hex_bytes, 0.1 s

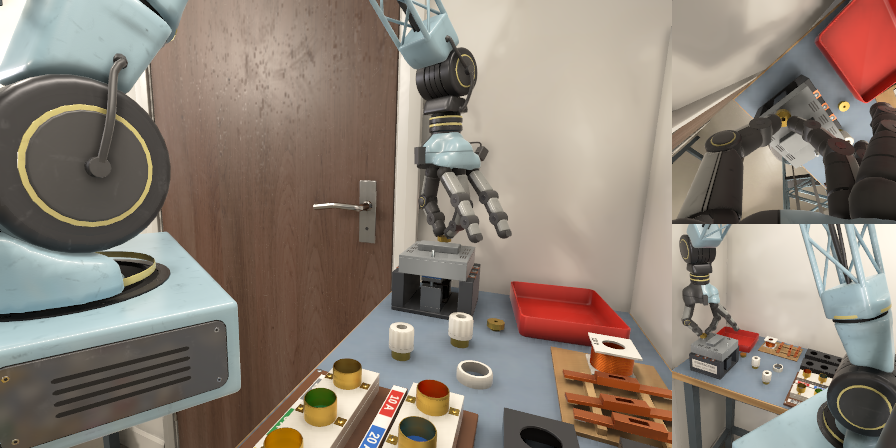R 210 123 703, 4 100 -2, 38 -3 -92, 6, tips 0 -15 175, 30 114 165, 0 14 177, -30 113 166. Camera 264, 0 17 99, 100 0 0

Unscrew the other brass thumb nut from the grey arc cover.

80080080082485B5FEFFF80080C7FD8007DE8168007F27F58007E4816
